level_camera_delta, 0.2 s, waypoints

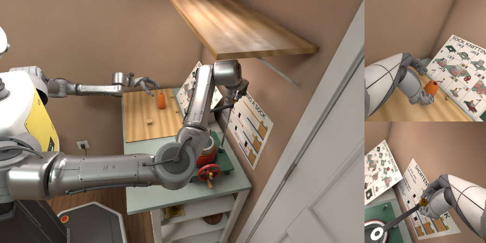R 229 517 730, 9 99 10, 61 -13 78, 19, tips 16 34 134, 25 69 135, 7 69 134, -11 44 70. L -145 763 1164, 78 58 -23, -29 0 -96, 68, tips 12 -9 133, 26 -93 135, 7 -93 135, -11 -43 71. Base. Camera 898, 3 66 75, 100 -4 0

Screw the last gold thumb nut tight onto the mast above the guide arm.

R500499503500605499484t502523492i498489497m500490497r500500496 L499500500501499501499t500500500i500500500m500500500r500500500 B500500500
